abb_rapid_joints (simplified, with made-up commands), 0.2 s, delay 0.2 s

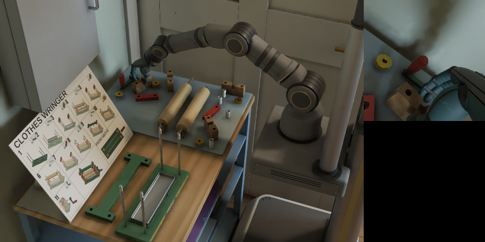R joints 5 54 -2 64 -12 26 20, 684 -79 51, 0 0 -100, 95 -30 0, 31, tips 13 17 105, 17 61 105, 3 61 105. Torso joints 429. Base. Camera -87 1379 1249, 29 -70 -65, -93 -38 -1
MoveAbsJ [5.4,54.3,-2.0,63.6,-12.0,26.0,20.4], v10, fine, tool0;
g_MoveTo 31.4;
Set_thumb [12.6,16.7,104.7];
Set_index [17.3,60.7,105.5];
Set_middle [3.5,60.8,105.3];
Set_torso [428.6];
Set_base [0.0,0.0,0.0];

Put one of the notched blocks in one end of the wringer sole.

MoveAbsJ [5.6,55.4,-1.8,63.6,-12.1,24.9,20.0], v30, fine, tool0;
g_MoveTo 16.6;
Set_thumb [12.7,24.1,104.7];
Set_index [17.3,51.6,105.5];
Set_middle [3.5,52.9,105.3];
Set_base [0.1,-0.1,0.0];
